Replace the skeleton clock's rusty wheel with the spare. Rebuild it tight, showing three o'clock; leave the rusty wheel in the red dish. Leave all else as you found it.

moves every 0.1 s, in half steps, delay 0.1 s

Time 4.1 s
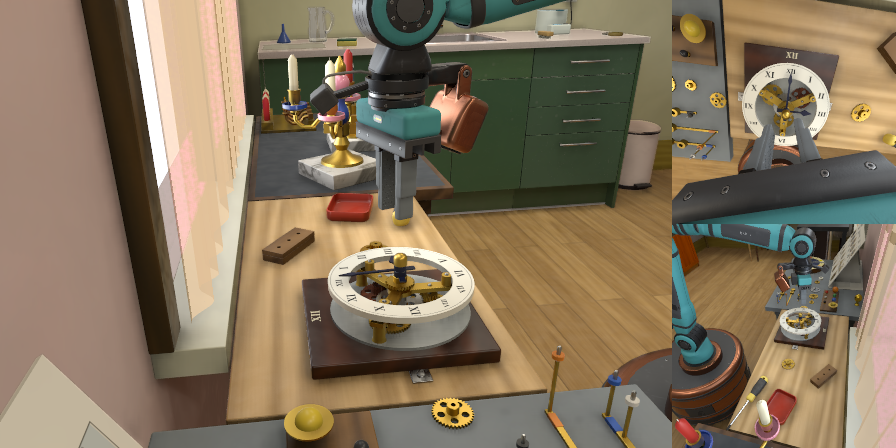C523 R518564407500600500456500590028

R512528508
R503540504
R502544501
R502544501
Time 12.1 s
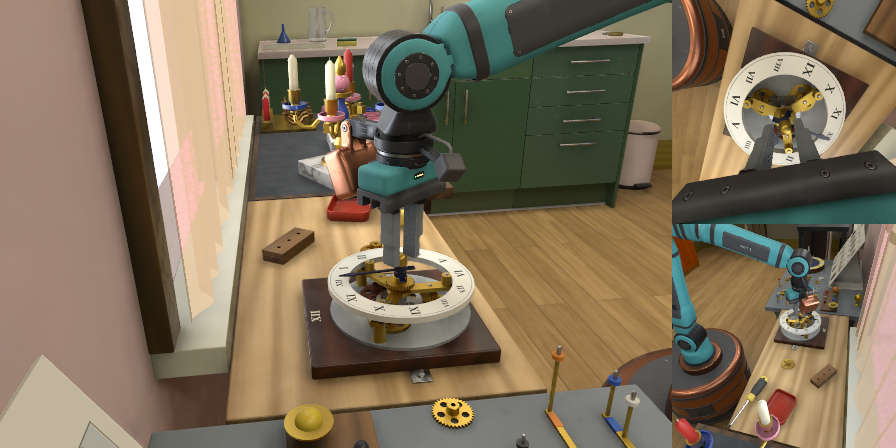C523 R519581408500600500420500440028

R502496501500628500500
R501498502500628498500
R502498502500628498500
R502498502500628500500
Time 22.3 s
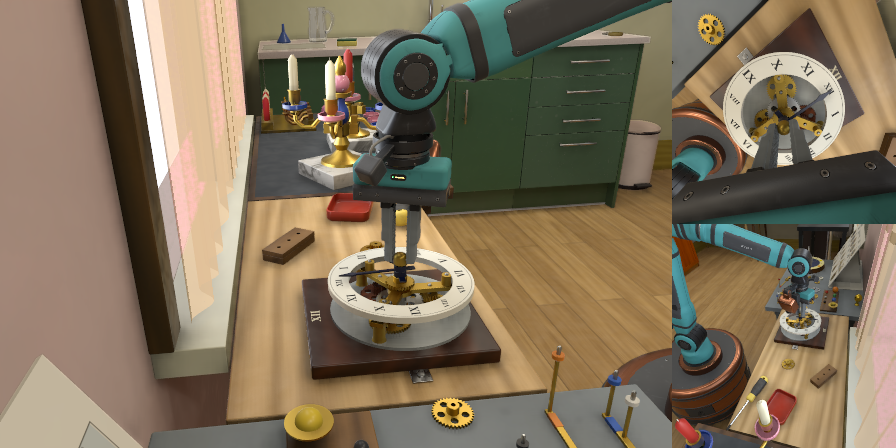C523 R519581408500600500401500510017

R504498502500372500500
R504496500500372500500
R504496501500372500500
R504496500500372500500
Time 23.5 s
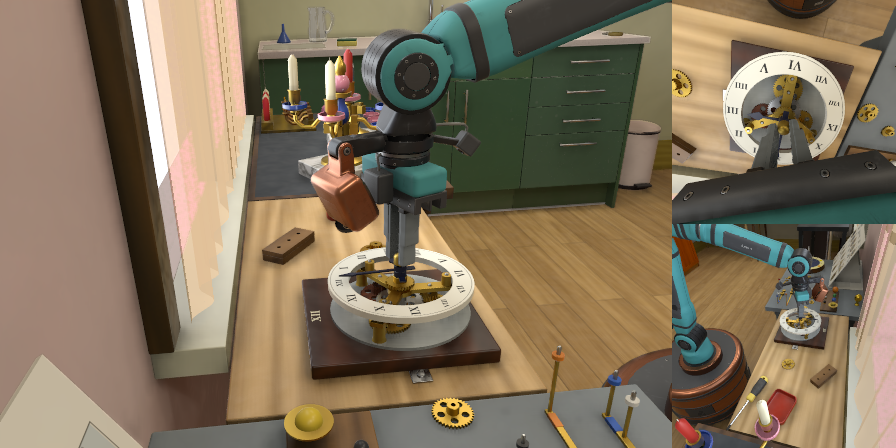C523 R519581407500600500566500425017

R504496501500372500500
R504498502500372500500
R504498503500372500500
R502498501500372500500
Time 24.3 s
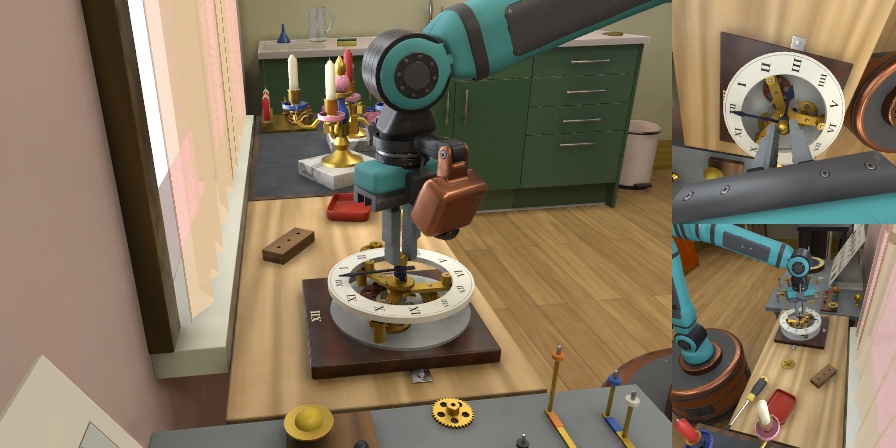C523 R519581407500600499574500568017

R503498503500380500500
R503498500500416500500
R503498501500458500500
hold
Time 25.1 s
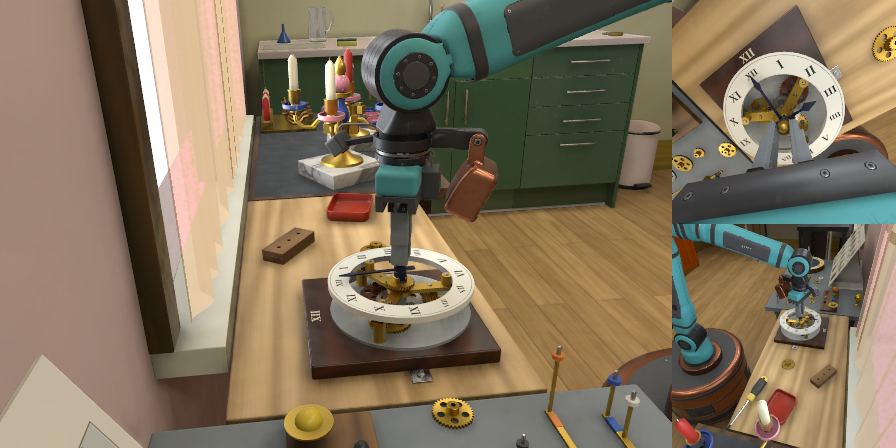C523 R519581407500600500525500597029

hold
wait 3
R502496501500544500500
R502496501500588500500
R503496501500622500500
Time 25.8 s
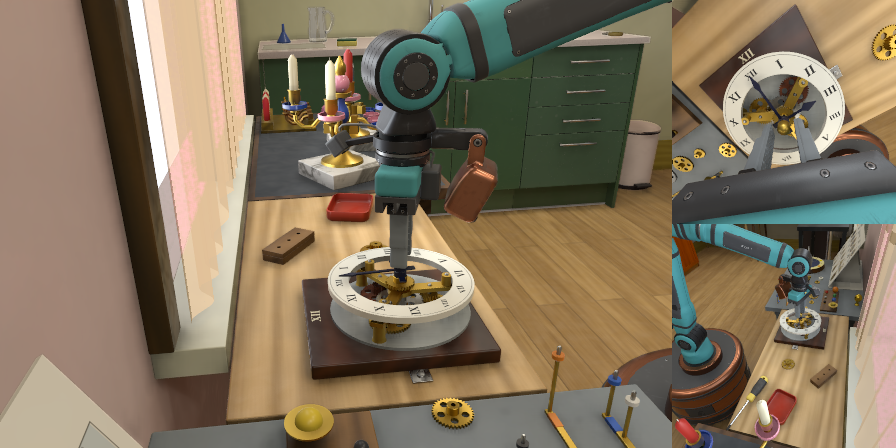C523 R519581408500600500538500592029

R501498502500628500500
R501498502500628500500
R502498501500628500500
R504496502500628500500
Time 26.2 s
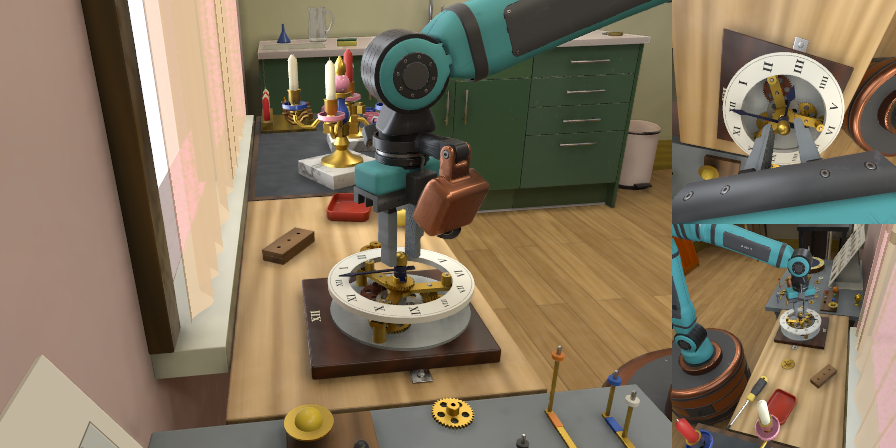C523 R519581408500600500588500547029

R504496501500628500500
R502496500500628502500
R502498500500628502500
R503498501500628500500
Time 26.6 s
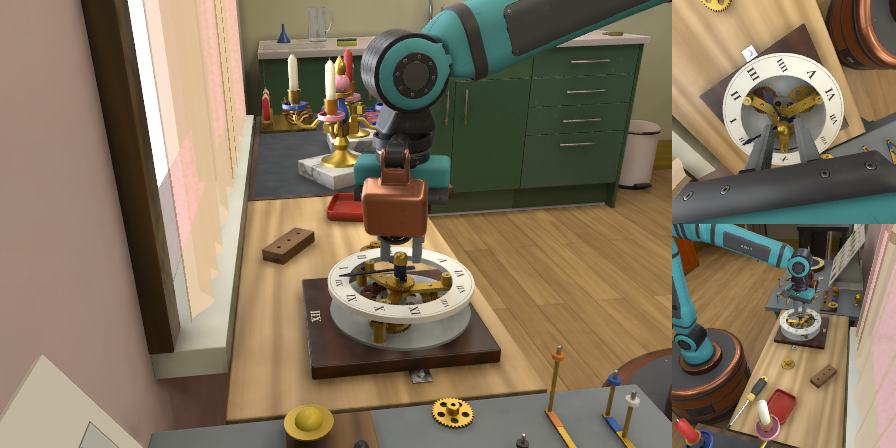C523 R519581408500600500595500470029

R503498501500628500500
R501496502500628500500
R502496501500628500500
R502496501500628500500
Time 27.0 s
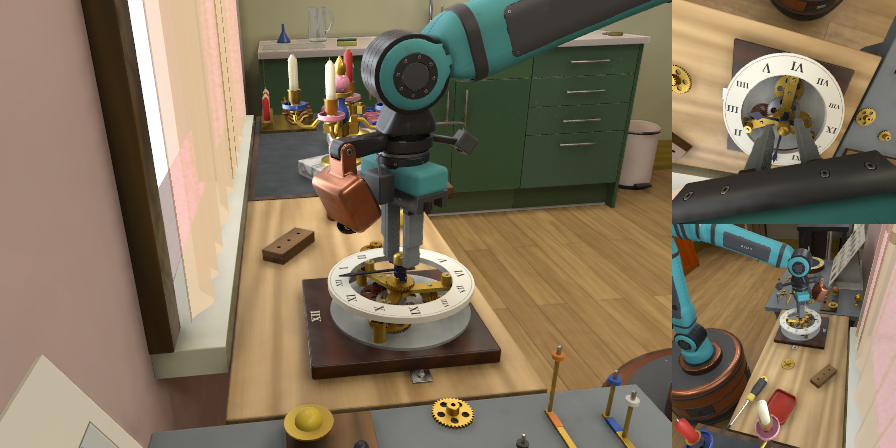C523 R519581407500600500536500407029

R502498501500628500500
R502498502500628500500
R502498502500628500500
R503496501500628500500
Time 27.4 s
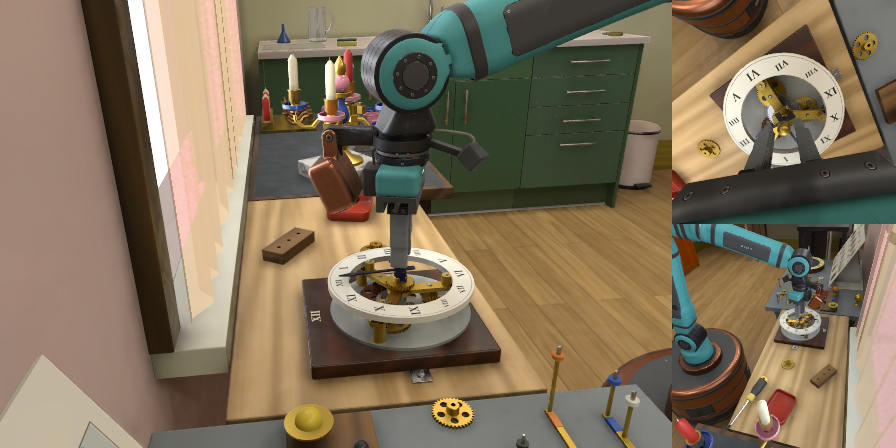C523 R519581408500600499458500409029

R503496501500628500500
R501498501500628500500
R502498501501628498500
R502498501501628498500
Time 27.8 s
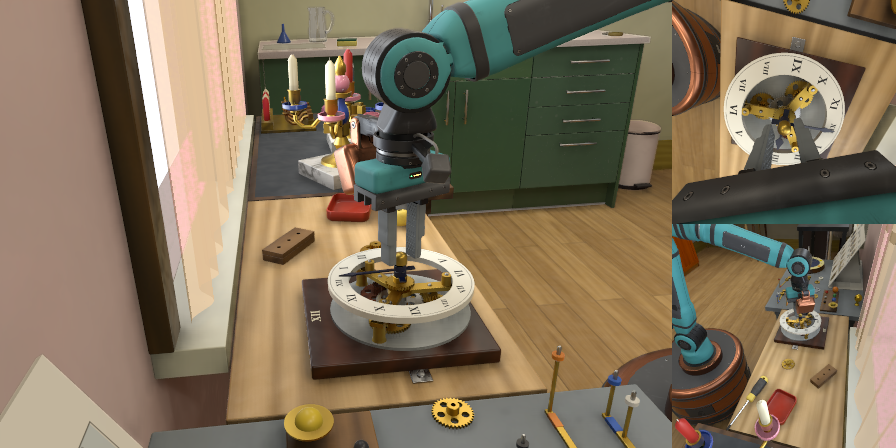C523 R519581408500600499409499458029

R502496500500628500500
R502496502500628500500
R502496502500626500500
R503498501500626500500
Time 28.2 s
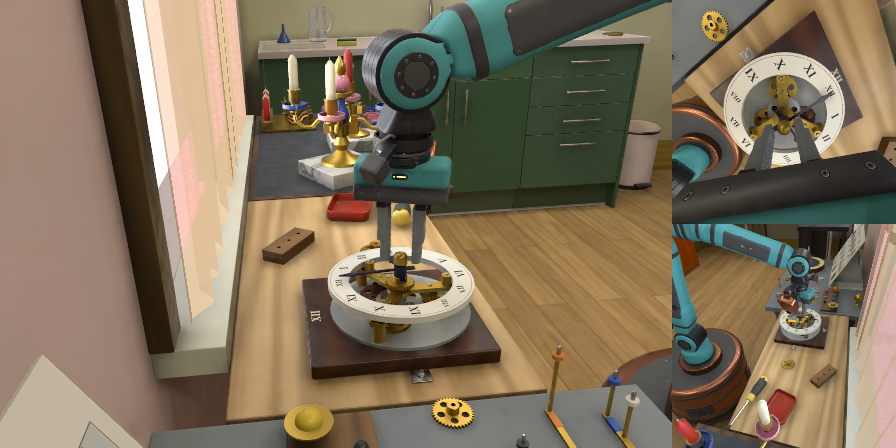C523 R519581408500600500410500544029

R503498501500620500500
R503498500500584500500
R502498501500542500500
hold
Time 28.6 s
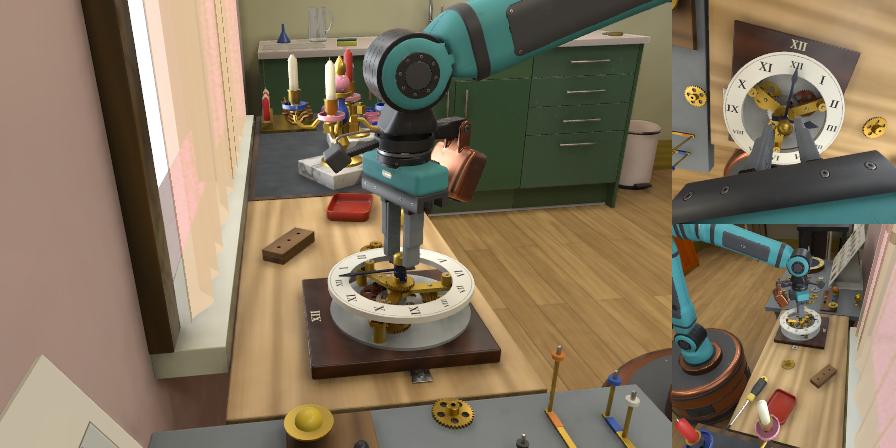C523 R519581408500600500455500589029

hold
hold
R502496501498500499472
hold
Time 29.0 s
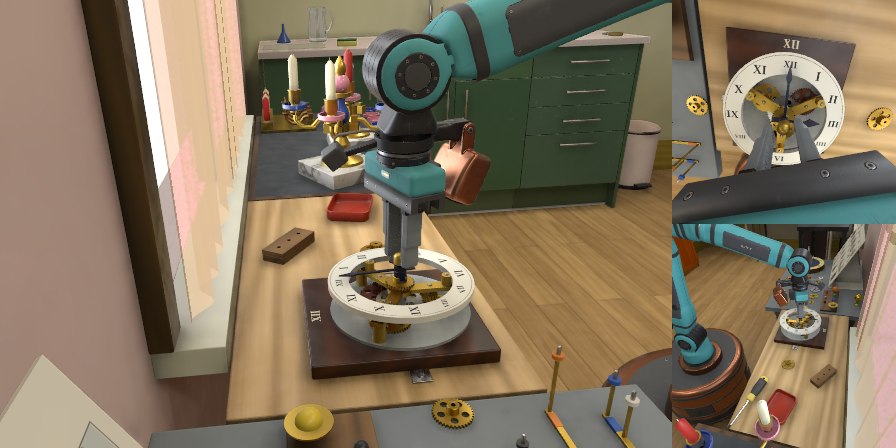C523 R519581408500600500457500590029

hold
hold
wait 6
R502496501500456500500
R502496501500410500500
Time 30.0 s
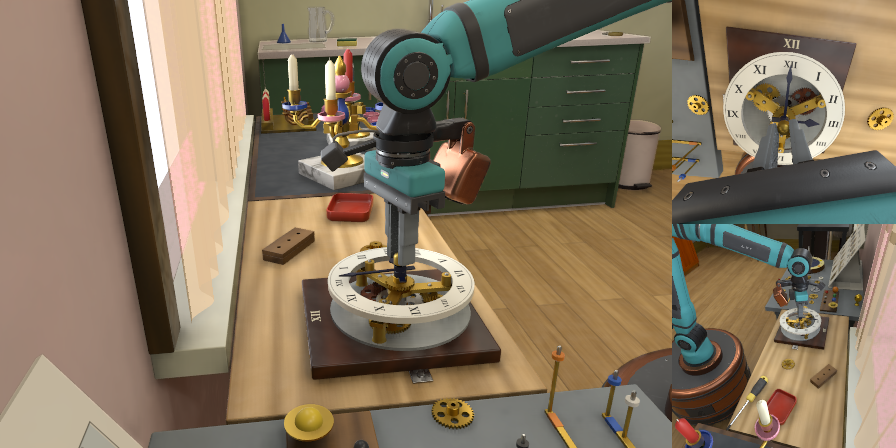C523 R519581408500600500457500590016

R502494501500378500500
R502494501500374500500
R501494502500372500500
R503494501498372501500
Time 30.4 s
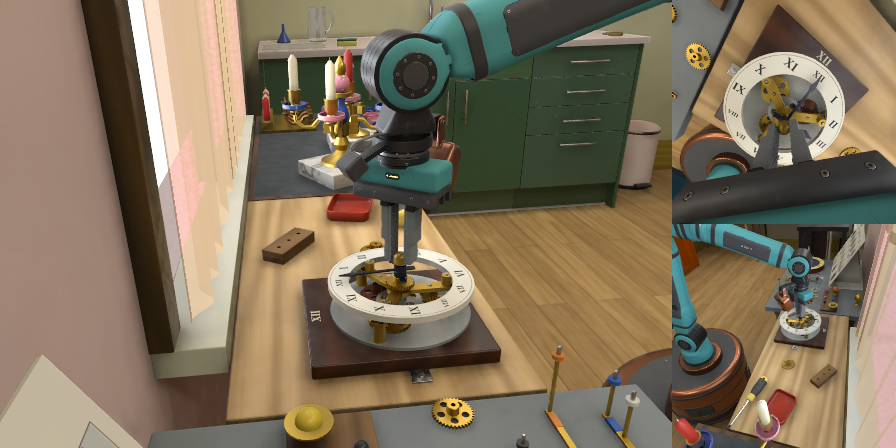C523 R519581408500600500408500539016

R503494501499372503500
R502494502500372502500
R502494500500372500500
R502494501500372500500
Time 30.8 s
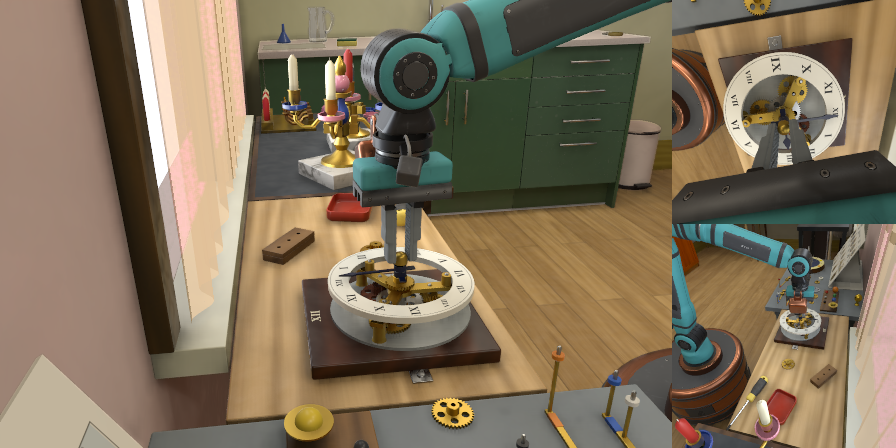C523 R519581408500600500408500461016

R502494501499372502500
R503496503499372502500
R504496502498372501500
R503496501500372500500
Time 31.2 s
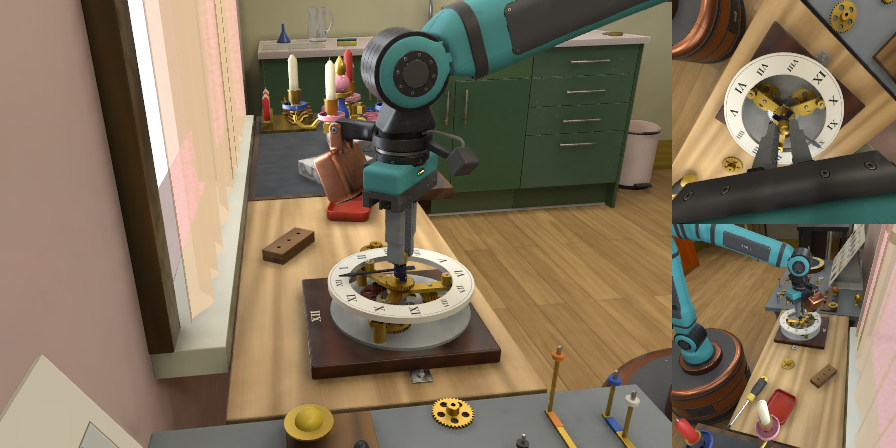C523 R519580408500600500454500411016

R502496501500372500500
R502498502500372500500
R502498500500372500500
R502496501500372500500
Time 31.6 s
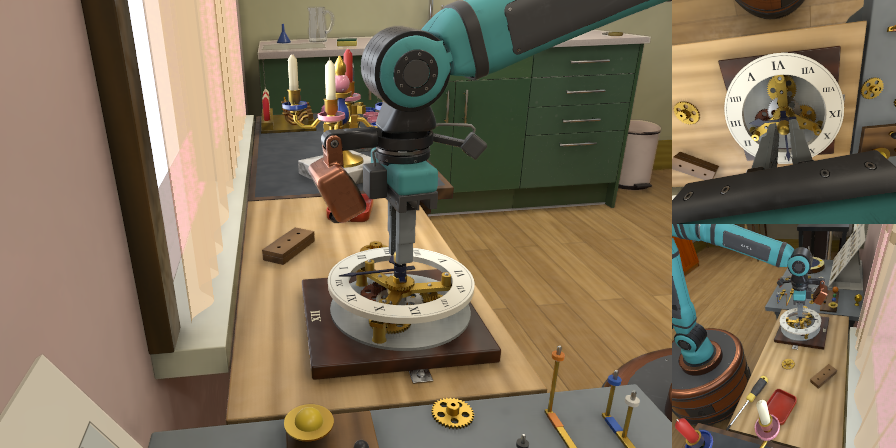C523 R519580408500600500541500409016

R502496501500372500500
R501496501499372499500
R503496500499372498500
R503496501498372501500
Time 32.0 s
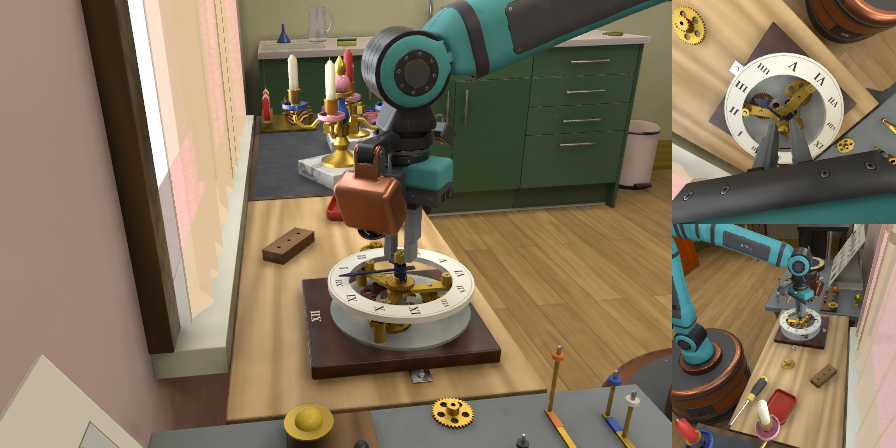C523 R519580408500600500594500466016

R502496501498372500500
R502498502500372500500
R502498502500372500500
R502498501500372500500
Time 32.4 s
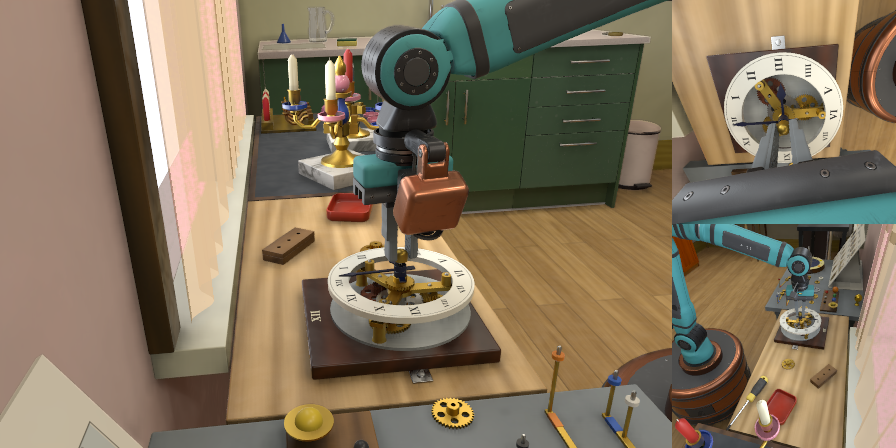C523 R519580408500600500594500534016

R502496501500374500500
R501496501500380500500
R501496502500416500500
hold
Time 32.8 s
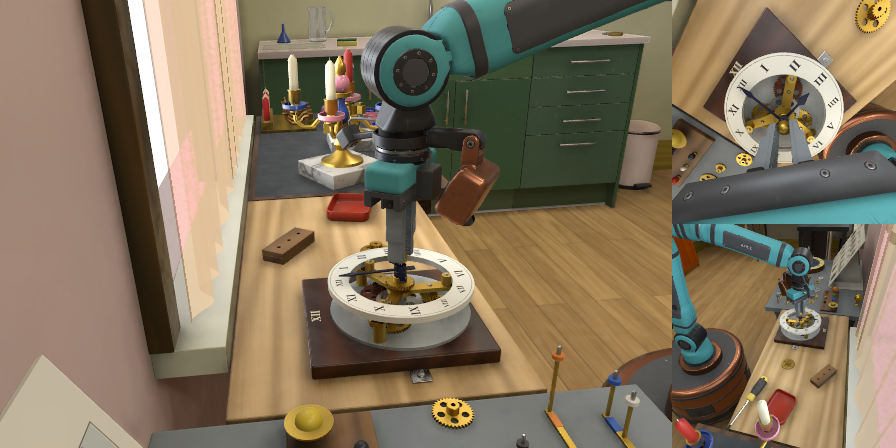C523 R519580408500600500535500594016

hold
hold
hold
R502484501
R502472506
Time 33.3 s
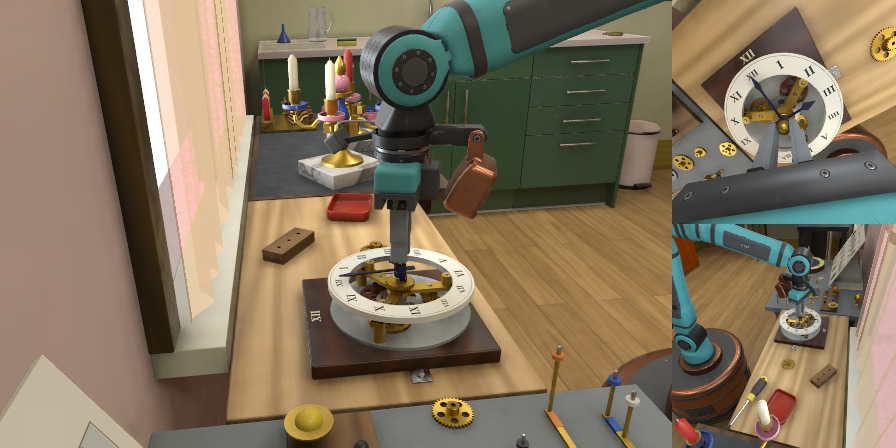C523 R519580408501600500525500597016

R494466526501504502500
R485470552501508502500
R470480581500514500500
R462488600500518500500
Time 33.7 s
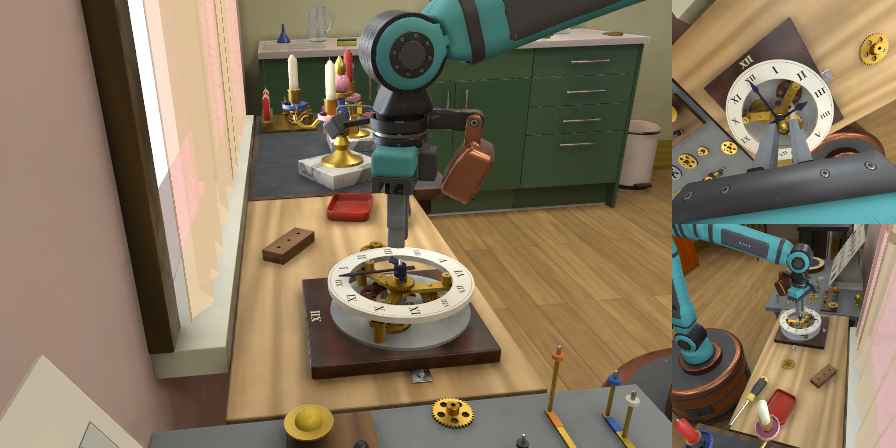C523 R517575413500600500528500596016

R458494615500520500500
R455496623500522500500
R454498626500522500500
R453498628503522501500
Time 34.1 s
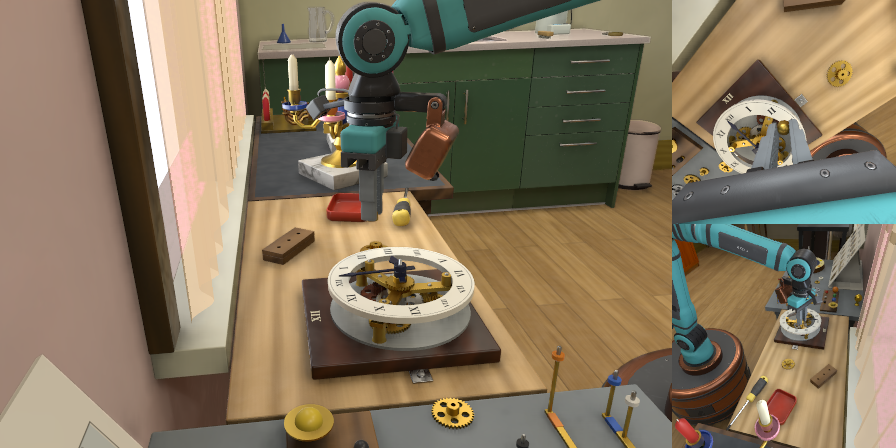C523 R509574433501600499540501592016

R455498626503522501500
R453496626503522501500
R453498628500522500500
R454500627500522500500
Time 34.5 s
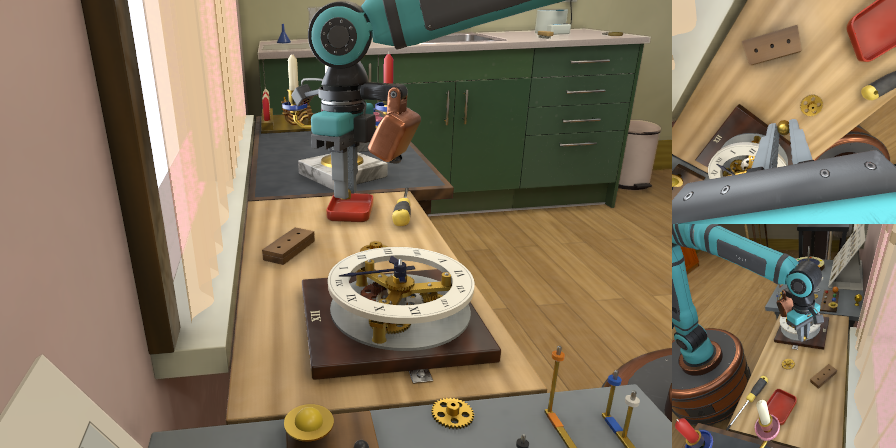C523 R501574453500600499551500586016

R455506626501522502500
R456518620503522501500
R461548606503522500500
R467578584501522502500
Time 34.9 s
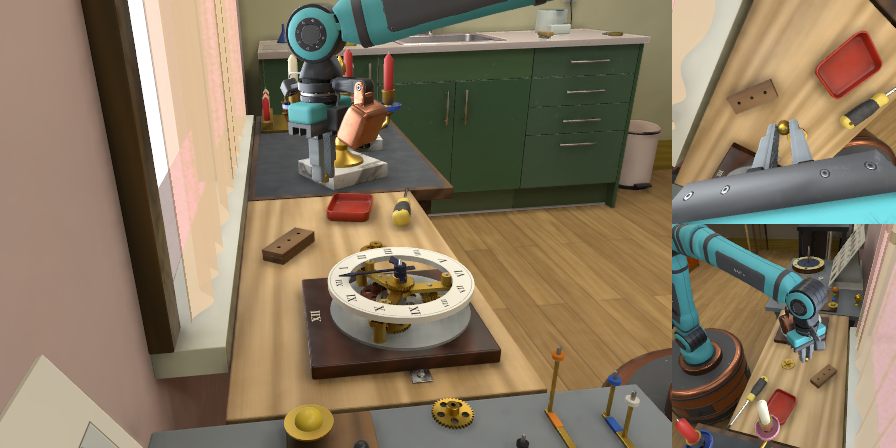C523 R493575476500600499562501578016

R480596557501520502500
R489598532501518501500
R497586514500514500500
R500572506500510500500
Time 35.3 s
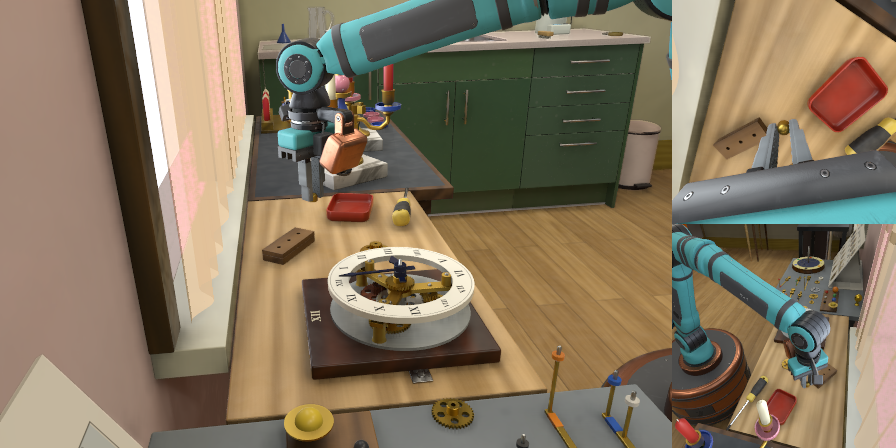C523 R488591488500600500572500570016

R501552501500506500500
R501536499
R501516499
R501504499
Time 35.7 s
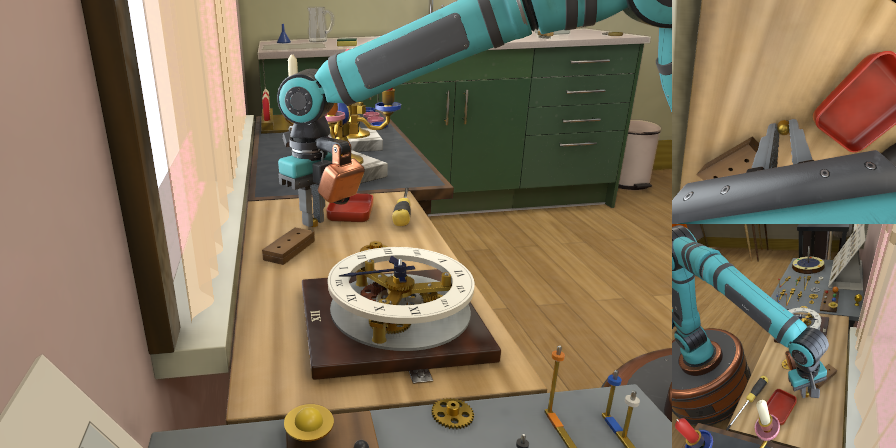C523 R488603489500600500575500566016

hold
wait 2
R503498500500500500512
hold
hold
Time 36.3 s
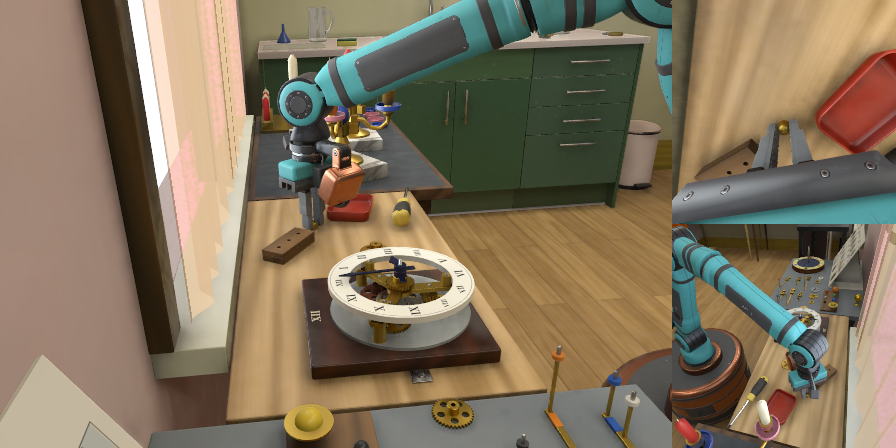C523 R488603489500600500575500566024

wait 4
R501498499
hold
hold
R501486499
R501472499
R501458499
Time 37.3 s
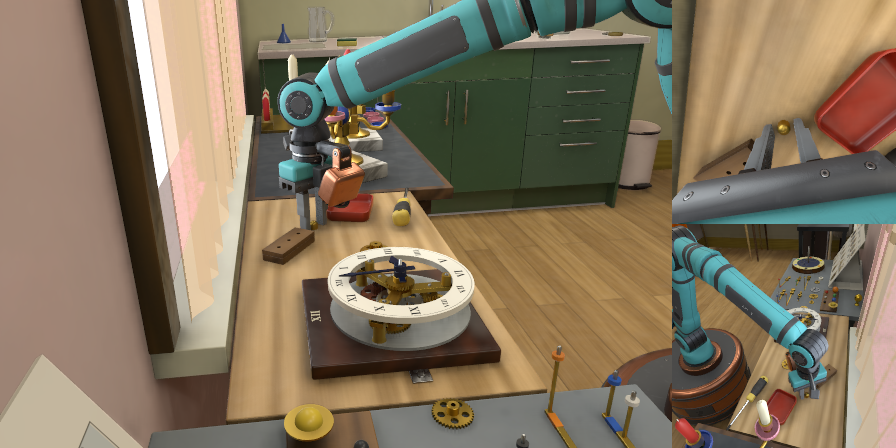C523 R488603488500600500575500566028

R501450499500504500500
R503438497500518500500
R505426491500538500500
R512412473500556500500
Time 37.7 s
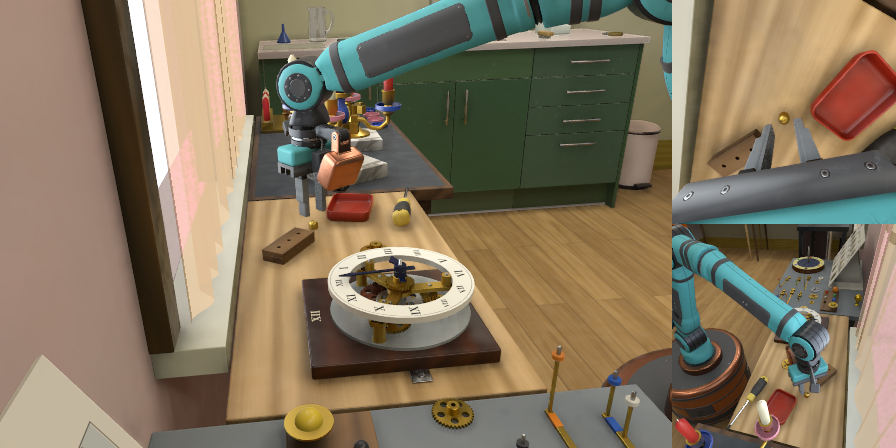C523 R488595488500600500577500564028

R520408452500568500500
R530424425500576500500
R539448403500578500500
R543472388500580500500
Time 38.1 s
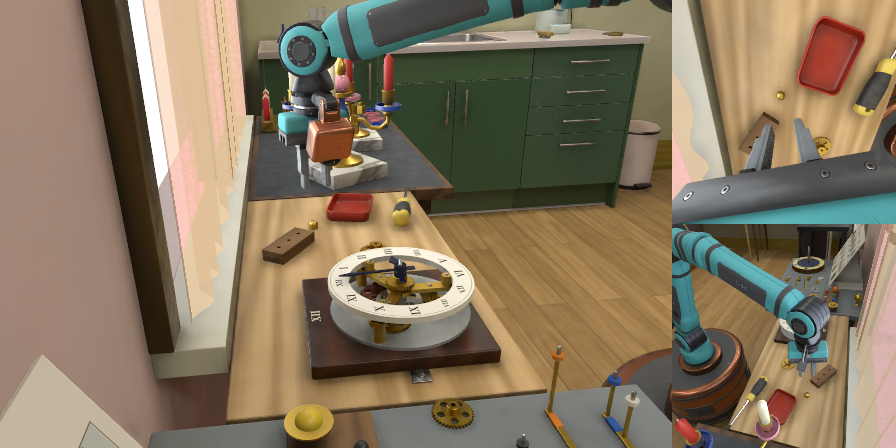C523 R492579479500600500597500523028

R547488382500580500500
R546496382500580500500
R547498384500580500500
R546496385498580500500
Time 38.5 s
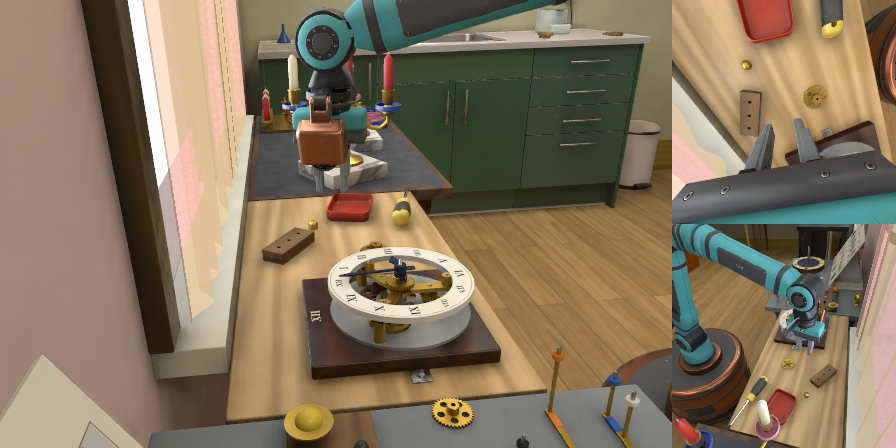C523 R500577458500600500597500474028

R548496385498580501500
R546496384498580501500
R548498383500580500500
R547498382500578500500
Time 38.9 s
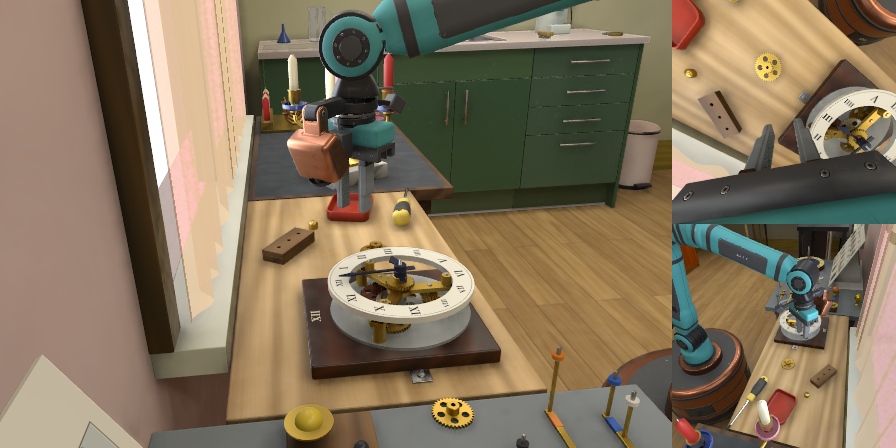C523 R508577437500600500572500431028

R546498385500578500500
R543498393497574500500
R540502403497568501500
R531512424498554499500
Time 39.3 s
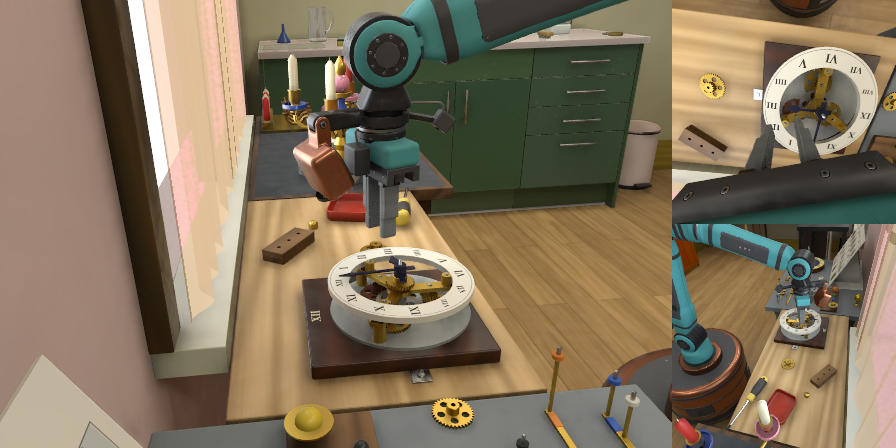C523 R515577417500600500533500406028

R524522447498540499500
R514530472498522500500
R508530489
R502520498
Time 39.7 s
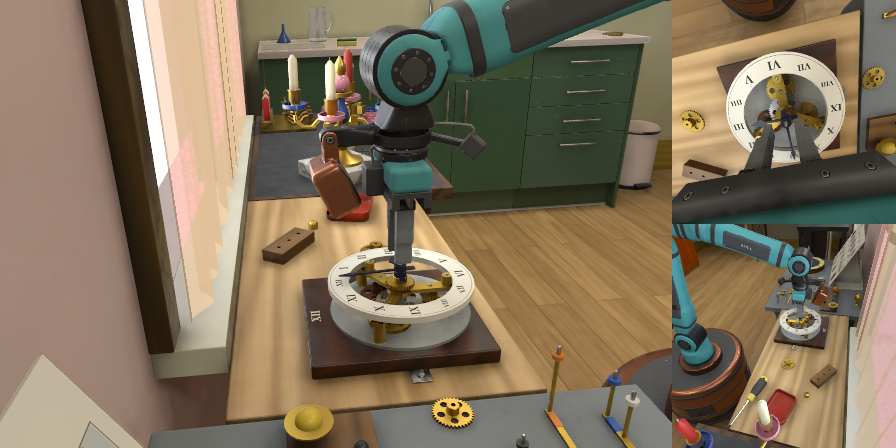C523 R519582408500600500510500401028

hold
hold
hold
hold
hold
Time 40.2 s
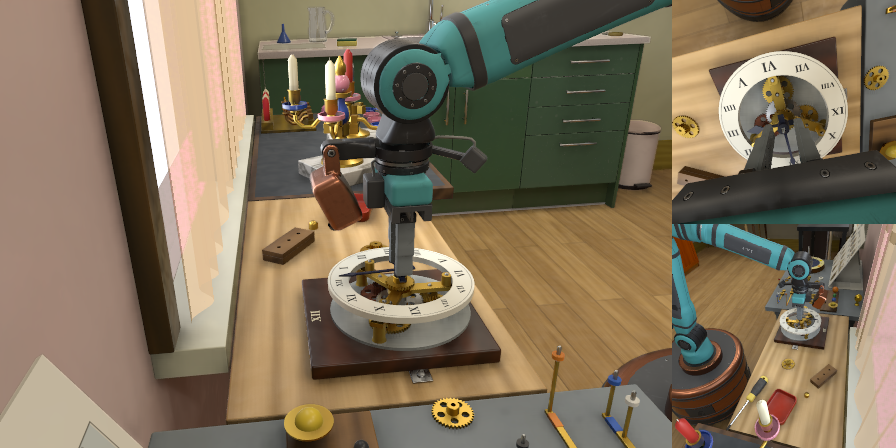C523 R519584407500600499510499401028

hold
R504498502
hold
hold
R502496502
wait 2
R502498500502500500472
hold
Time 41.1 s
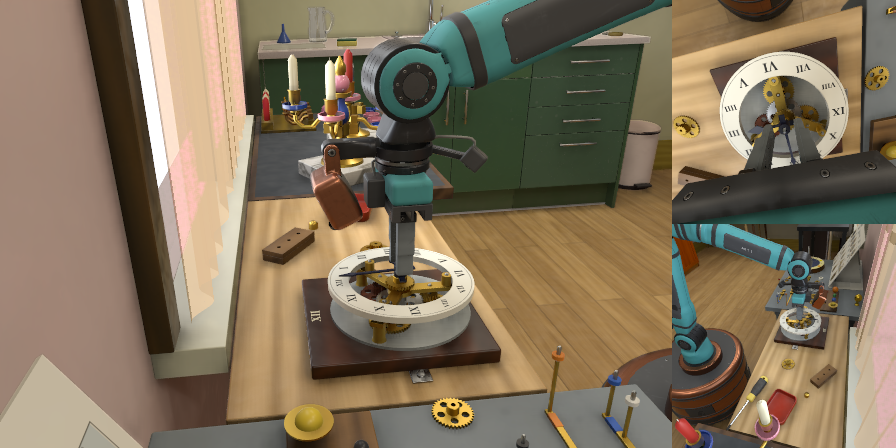C523 R519584408500600500510500401016

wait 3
R502498502
hold
hold
R502486502
R502474502
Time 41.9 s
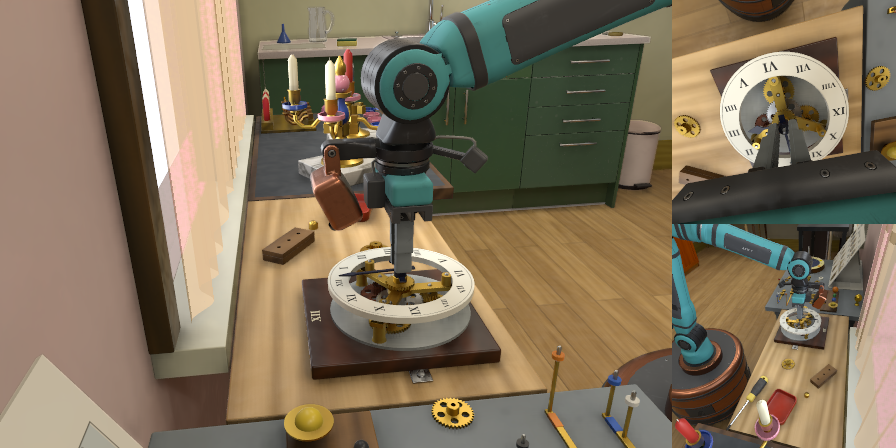C523 R519583408500600500510500401014

R502460502
R498454498500504502500
R480458482500524502500
R458466462500546500500
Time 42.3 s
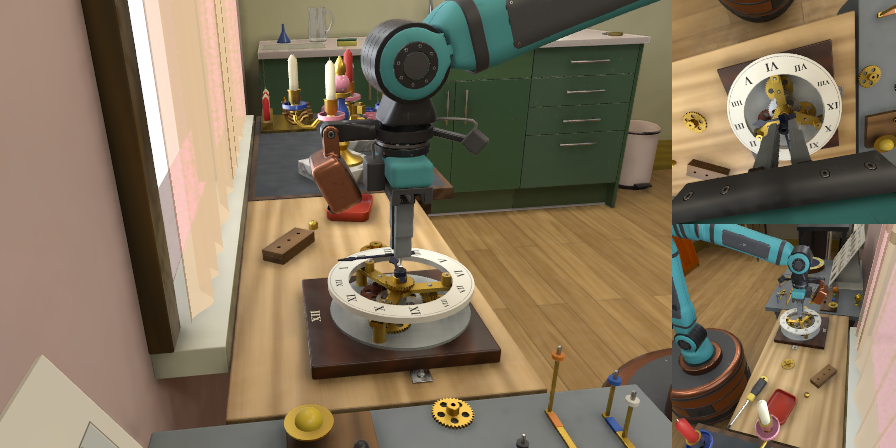C523 R518576407500600500506500400014

R430480440500568500500
R412488426500578500500
R404494418498582500500
R400498415498582501500
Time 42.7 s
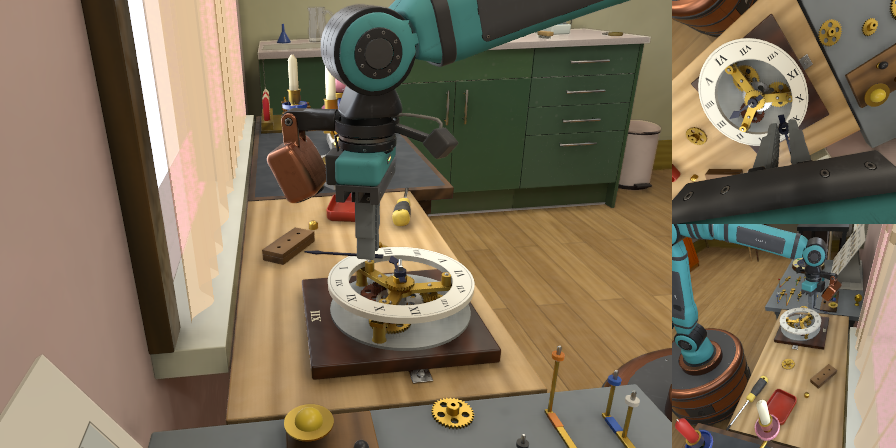C523 R503574395500600500462500408014

R402506415498578501500
R404520417500572500500
R417550430500564500500
R434578444500556500500
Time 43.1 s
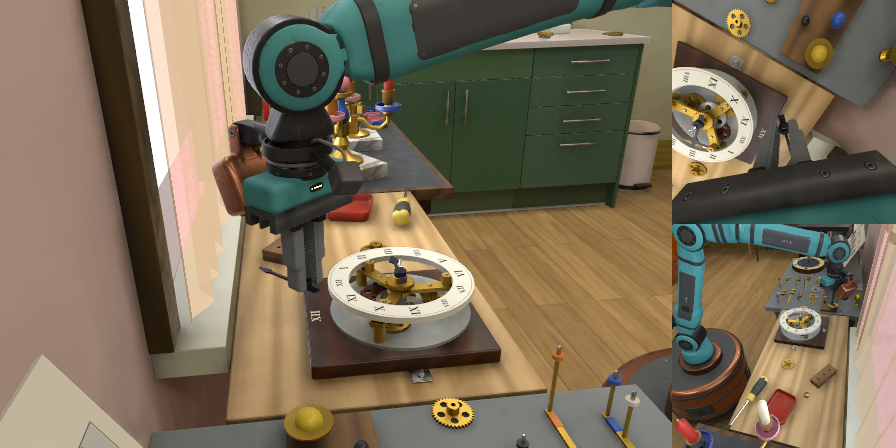C523 R486578380501600500425501434014

R458596463499546502500
R475598479499534502500
R491586492499522502500
R497572496499514502500
